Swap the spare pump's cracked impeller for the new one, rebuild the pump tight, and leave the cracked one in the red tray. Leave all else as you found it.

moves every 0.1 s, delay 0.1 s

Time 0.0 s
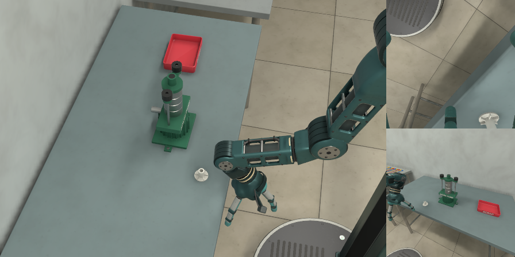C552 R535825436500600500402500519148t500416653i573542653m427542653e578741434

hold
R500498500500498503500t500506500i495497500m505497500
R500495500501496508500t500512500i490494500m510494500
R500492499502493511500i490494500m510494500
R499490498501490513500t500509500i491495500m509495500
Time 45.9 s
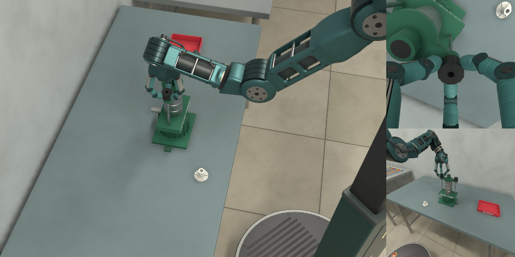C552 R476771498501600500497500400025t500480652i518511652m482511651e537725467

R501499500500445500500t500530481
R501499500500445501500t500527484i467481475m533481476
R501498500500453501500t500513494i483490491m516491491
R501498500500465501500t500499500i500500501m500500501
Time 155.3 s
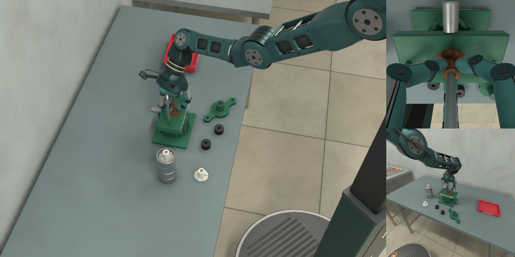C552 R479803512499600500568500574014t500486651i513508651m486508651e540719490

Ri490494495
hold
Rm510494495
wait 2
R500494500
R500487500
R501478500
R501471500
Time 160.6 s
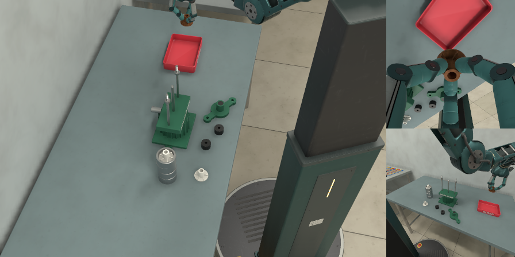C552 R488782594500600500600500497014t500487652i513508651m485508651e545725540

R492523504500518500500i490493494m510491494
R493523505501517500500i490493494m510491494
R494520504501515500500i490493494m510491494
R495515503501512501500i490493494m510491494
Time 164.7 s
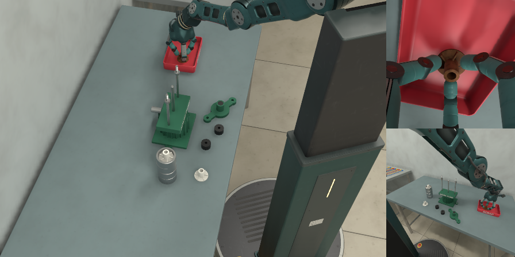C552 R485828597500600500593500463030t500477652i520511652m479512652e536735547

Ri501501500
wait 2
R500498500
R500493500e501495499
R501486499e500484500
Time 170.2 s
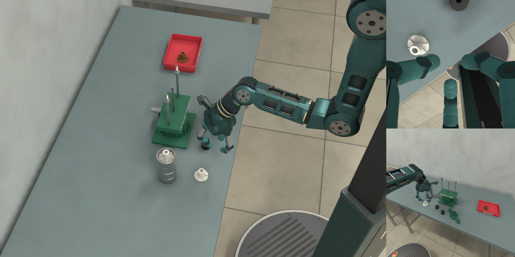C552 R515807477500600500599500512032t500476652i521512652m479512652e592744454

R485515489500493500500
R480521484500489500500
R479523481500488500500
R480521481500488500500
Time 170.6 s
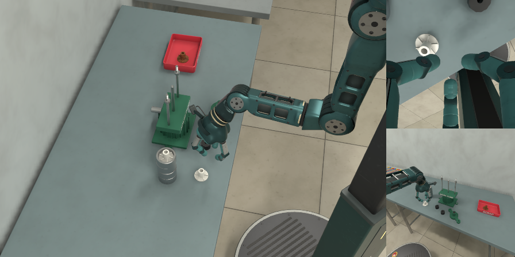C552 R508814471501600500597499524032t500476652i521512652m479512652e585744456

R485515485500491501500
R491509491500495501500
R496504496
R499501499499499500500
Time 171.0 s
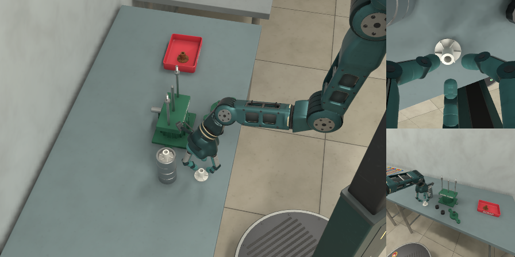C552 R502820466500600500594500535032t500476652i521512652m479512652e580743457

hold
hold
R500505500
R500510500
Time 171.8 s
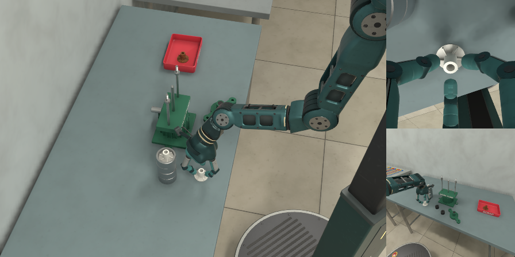C552 R502826466501600499594500535030t500477652i520512652m480512652e577743458

R500505500t500501500i499500500m501499500
Rt500504499i496498499m505497499
Rt500498501i502501502m497502502
Rt500501499i498499499m503499499
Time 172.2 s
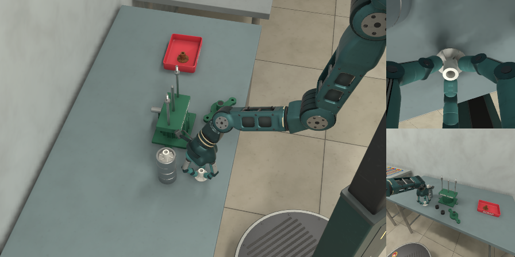C552 R502828466500600500594500535022t500480651i517510651m484509652e576743458

Rt500500501i501501501m499500501
Rt500503501i498499501m503498501
hold
Rt500504501i497498501m503498501
Rt500505500i496498500m505497500
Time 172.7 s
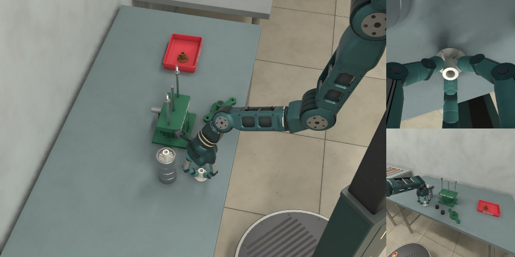C552 R502828466500600500594500535019t500482652i516509652m486508653e576743458

Rt500505500i496497500m505497500
Rt500503499i497498499m504498498
Rt500506496i492495495m509495494
Rt500510494i487492492m513492491
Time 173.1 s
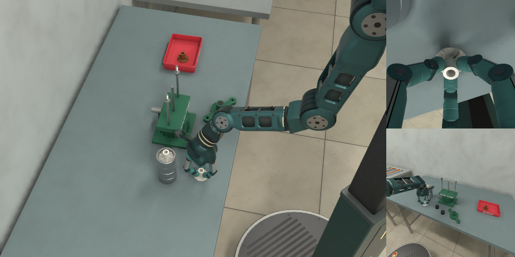C552 R502828466500600500594500535015t500484653i514508653m487507653e576743458

Rt500511494i486492491m514492491
Ri487492492
hold
hold
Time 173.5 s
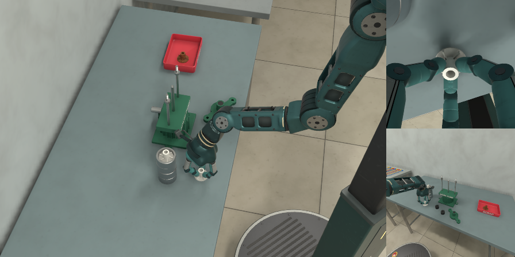C552 R502828466500600500594500535013t500485652i513508652m488507652e576743458

R500493500501499500500
R500484500500498500500
R500470500500496500500
R500459500500494500500
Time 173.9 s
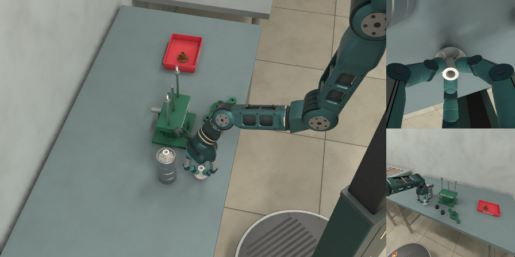C552 R502821466500600500592500538013t500485652i513508652m488507652e579743458

R499452504500493500500
R496451509500493500500
R492454516500493500500
R489457522500493499500
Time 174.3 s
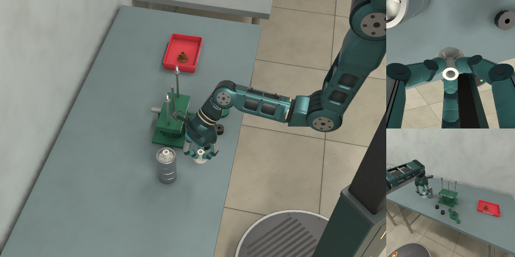C552 R500800469499600500588501548013t500485652i513508652m488507652e579743458

R487459527500493499500
R485460529500493500500
R485461530500493500500
R486461530500493499500
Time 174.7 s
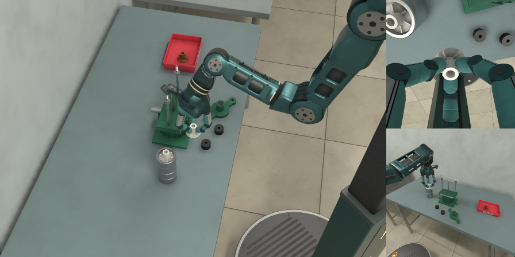C552 R494783481499600500582501557013t500485652i513508652m488507652e568740465

R486461530500493499500
R485462530500493500500
R484468534500493500500
R482477538500493499500
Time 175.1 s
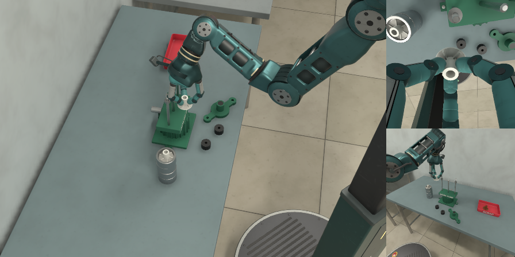C552 R488767495499600500576500566013t500485652i513508652m488507652e554734476

R481494540500493499500
R482509538500493500500
R487513528500495501500
R492509517500497501500
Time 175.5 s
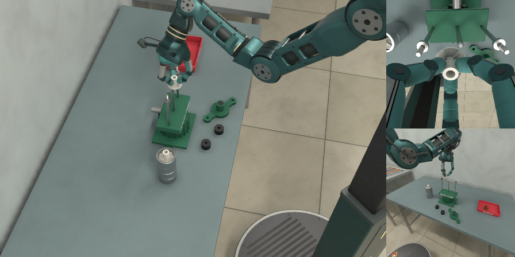C552 R480768511500600499569500573013t500485652i513508652m488507652e545725486

R496504508501498500500
R499501502
hold
hold
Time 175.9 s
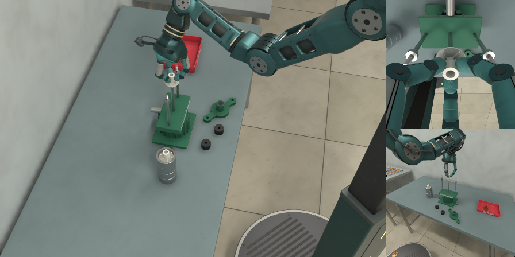C552 R479769513500600500568500574013t500485652i513508652m488507652e544723488

R501505500
R501511500
R501513500
R501512500
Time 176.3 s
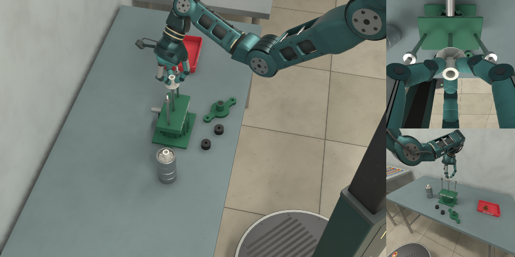C552 R479773513500600500568500574013t500485652i513508652m488507652e544724487

R501515500
R500520500
R500527500
R500532500500500501500
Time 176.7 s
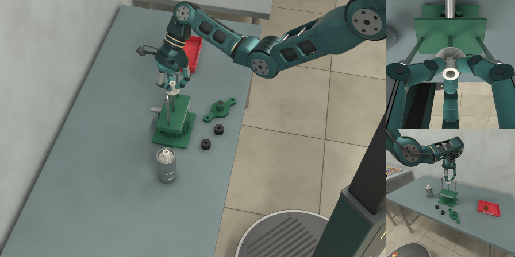C552 R479780513500600500568500574013t500485652i513508652m488507652e545724487

R500534500
R500534500
R500532500
R500530500
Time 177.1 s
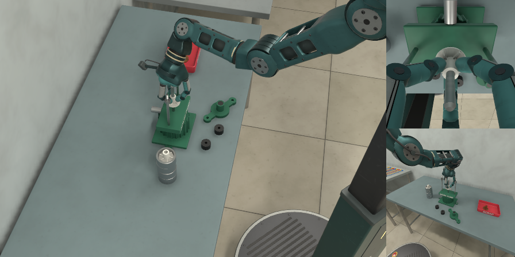C552 R480795513500600500568500574013t500485652i513508652m488507652e544723488

R500522500
R500513500t500508497i490494495m510494495
R500506500t500503499i497498499m503498499
R500502500t500499500i501500500m499500500
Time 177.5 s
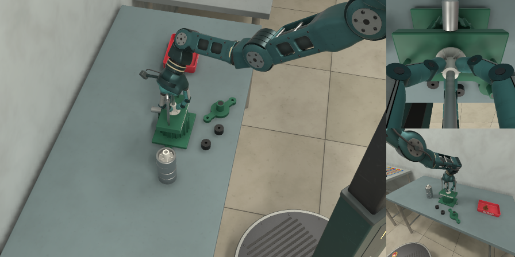C552 R479803513500600500568500574014t500484652i514508652m487507652e541720490

Rt500499500i501501500
Rt500498499i501501499m499501499
Rt500498499i502501499m498501499
Rt500494500i505503500m494504500
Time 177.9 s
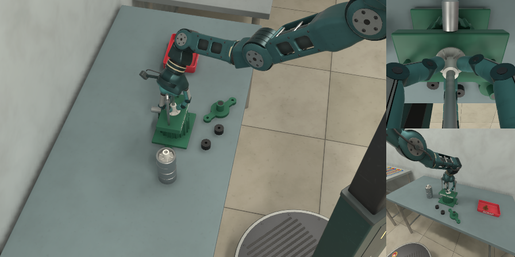C552 R479803513499600500568500574018t500482652i516509652m486508652e541720490

Rt500494500i506503500m493504500
hold
Rt500498500i502501500
hold
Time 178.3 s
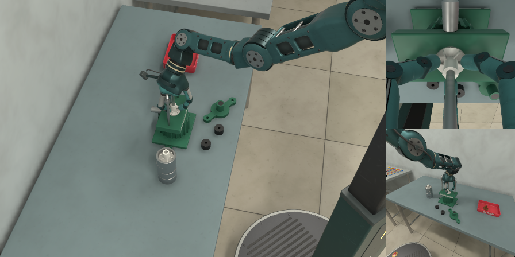C552 R479803513499600500568500574031t500476652i521512652m480512652e541720490

hold
R500493500500501500500t500493500i506503500m494503500
R500483500500503500500t500488500i510506500m490506500
R500468500500504500500t500483500i515508500m486508500
R500456500500505500500t500485500i514508500m486508500
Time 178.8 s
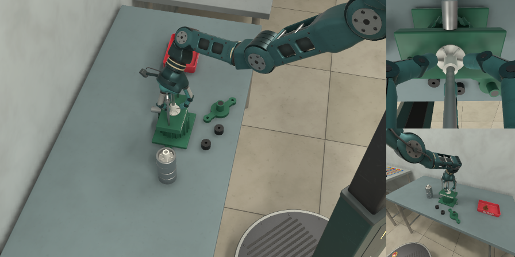C552 R479798513500600500570500572046t500468652i527516652m473516652e544724487

R500449500500507500500
R500447500500507499500i505503500
R500447499500507499500
R500447499500507500500
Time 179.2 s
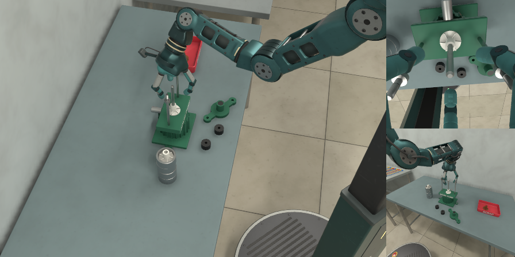C552 R480779513499600500575500566071t500456652i538522652m462522652e547726486

R500447496499507500500
R499448491499508499500
R498452482500509499500
R496456474500509500500
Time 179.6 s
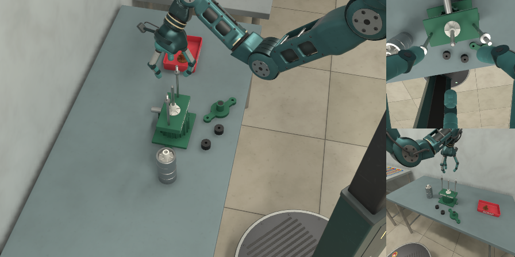C552 R479753510500600500583500555073t500455652i538522652m461522652e543724485

R496466463500509500500
R495477455500509499500
R495489450499508499500
R495499449499507500500
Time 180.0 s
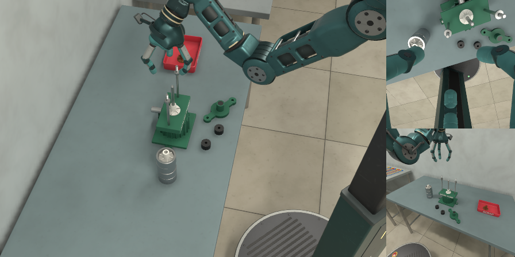C552 R477740493500600501590500544073t500455652i538522652m461522652e540725477

R495511450500508500500
R496522454500509500500
R496533463500509500500
R497542472500509500500
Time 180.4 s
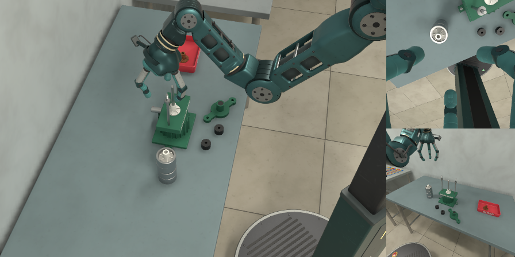C552 R476746472500600500595500532073t500455652i538522652m461522652e544730465

R499549482499508500500
R500552490499508500500
R500553497500508501500
R500553499500507501500
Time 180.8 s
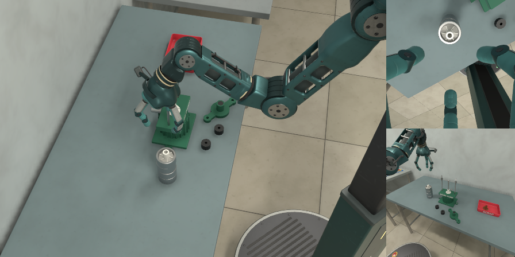C552 R475768465501600500598499519073t500455652i538522652m461522652e553736460

R500551500500506501500
R500548500500506501500
R500536500500505500500
R500523501500503500500
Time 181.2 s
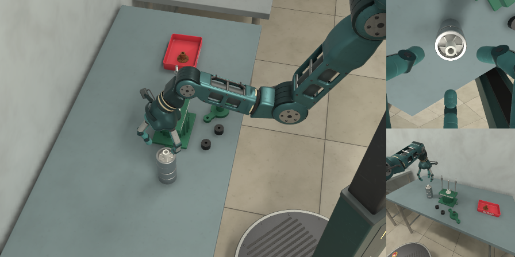C552 R475789465500600500599500510073t500455652i538522652m461522652e558738459

R500510501
R501503500
hold
hold
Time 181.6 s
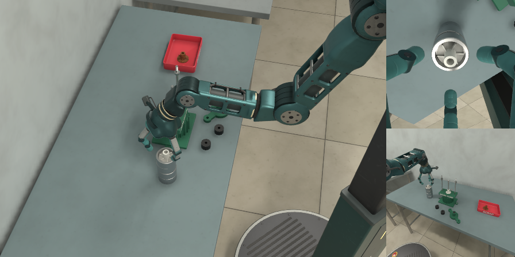C552 R475793465500600500600500508073t500455652i538522652m461522652e558738459

R500506500
R500514499
R499521499
R499525500t500502500i498499500m502499500
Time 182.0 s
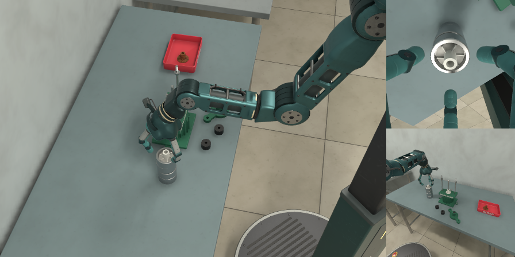C552 R475798465500600500600500508073t500455652i538522652m461522652e558738459

R500521500t500505499i493496499m507496499
R501514500t500502500i498499500m502499500
R501506500t500506499i492496499m508496499
R500502500t500499501i502501501m498501501
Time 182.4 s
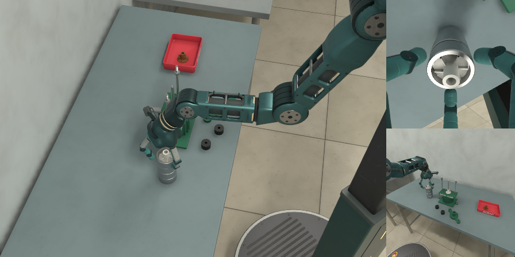C552 R475805465500600500600500509065t500459652i535520652m465520652e557738459

hold
Rt500503501i498499501m502499501
R500500500
Rt500505500
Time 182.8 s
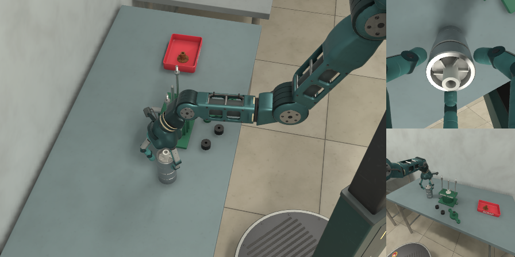C552 R475806465500600500600500509065t500459653i535520653m465520653e557738459

Rt500506500i495497500m505497500
Rt500504499i495497499m505497499
Rt500513496i484491494m516491494
Rt500520492i474485488m525485488
Rt500523491i472484486m528484486
Ri473484487m527484487
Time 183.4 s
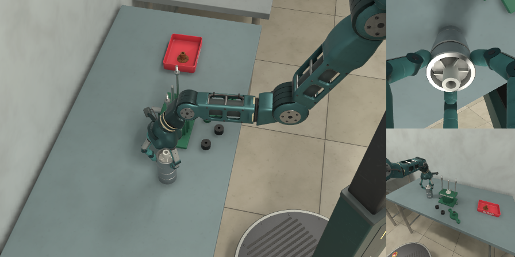C552 R475806465500600500600500509054t500465652i531518652m469518652e557738459

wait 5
R500499500
hold
hold
hold
R500492501501498500500
R500482504501495500500
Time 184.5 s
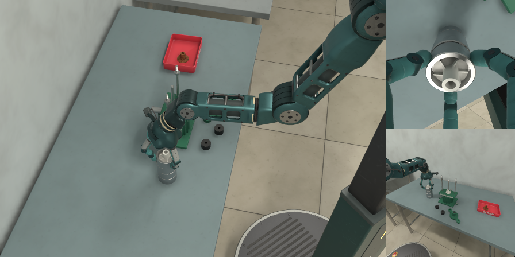C552 R475806465500600500600500509053t500465652i530517652m470518652e557738459

R501470510500492500500
R502460517499488500500
R502454522500486500500
R502453526500486500500
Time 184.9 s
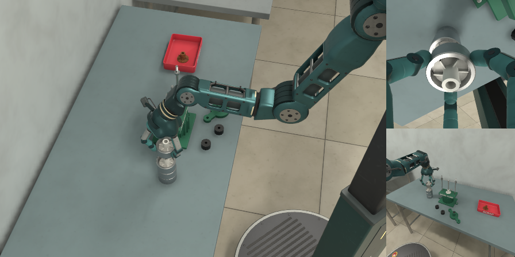C552 R475791470500600500597500523053t500465652i530517652m470518652e557737462

R502454527500486500500
R502454527500485500500i475486489
R503455529500485499500
R503459532500485499500
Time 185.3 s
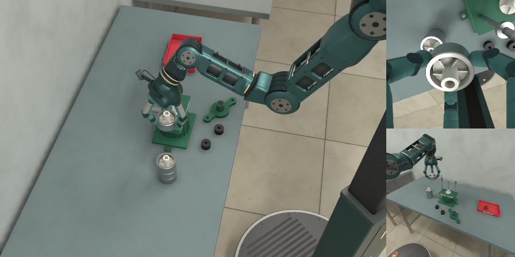C552 R476771481499600500590501544053t500465652i529517652m469518652e551734469

R503474540500484499500
R504491547500483499500
R505505549500485499500
R504512546500487500500
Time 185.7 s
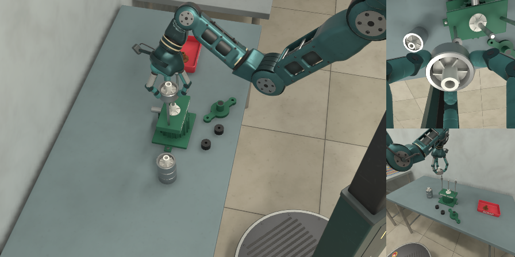C552 R478763499500600500577500564053t500465652i529517652m469518652e545727481

R503511534500490500500
R502507521500494500500
R501503509
hold
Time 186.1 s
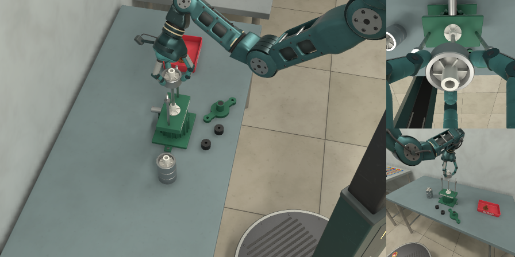C552 R479767513500600500568500573053t500465652i529517652m469518652e544723488

R500499500
hold
R500501500
R500507500
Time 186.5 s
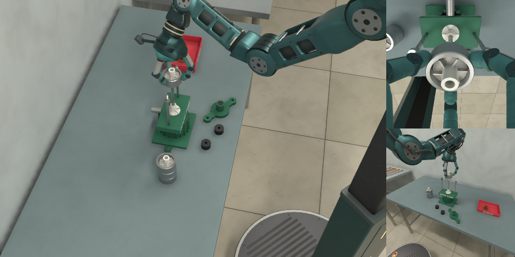C552 R479767513500600500568500573053t500465652i529517652m469518652e544723488

R501514500500499500500
R501519500i475486489m527483488
R501521501i475486489m527483487
R500518501i475487489m527483487
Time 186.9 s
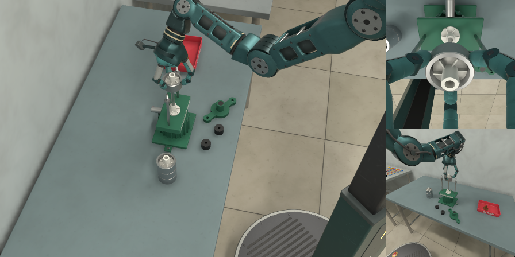C552 R479775513500600500567500574053t500465652i529517652m469518652e544724487

R500514500i475487489m527483487
R500514500i475487489m527483487
R500518500i475487489m527483487
R500524500i475487489m527482487
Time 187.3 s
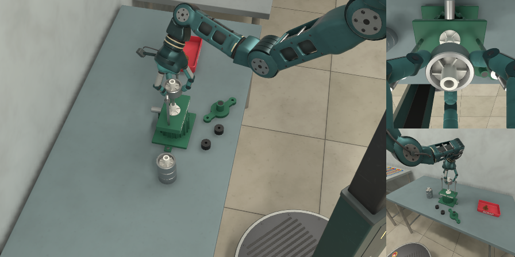C552 R479781513500600500568500574053t500465652i529517652m469518652e545724487

R500530500i475487489m527482487
R500533500i475487489m527482487
R500532500i475487489m527482487
R500525500i475487489m526482487
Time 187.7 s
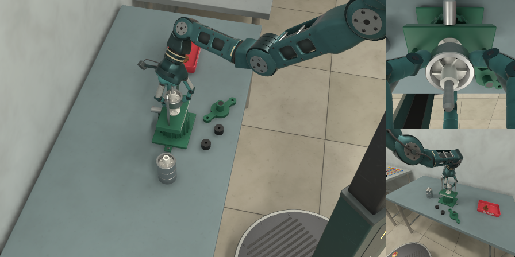C552 R479794513500600500568500574053t500465652i529517652m469518652e544723488

R500517500i475487489m526482487
R500513500i475487489m526482487
R500510500t500517494i481490493m521486491
R500506500t500506498i493496498m507495498
